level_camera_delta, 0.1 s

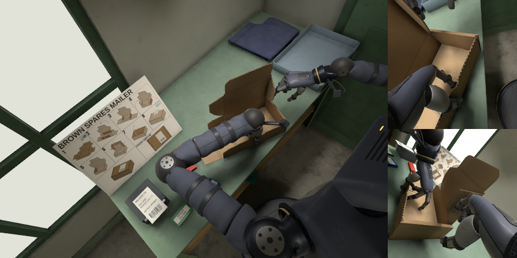R 246 788 585, -42 91 3, -91 -42 6, 40, tips 15 8 124, 15 83 125, 7 43 74, -10 41 67, -22 39 60. L 133 875 450, -2 96 -28, -20 -28 -94, 38, tips 20 -30 124, 25 -51 125, 3 -116 126, -8 -23 92, -21 -38 94. Camera 1712, -12 86 50, 99 14 0

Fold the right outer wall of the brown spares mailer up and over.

R471495504501507501502t500499500i501505500m500499501r500500501l500500500 L497509497494500500485t495491498i498505498m500501501r501501499l501499500
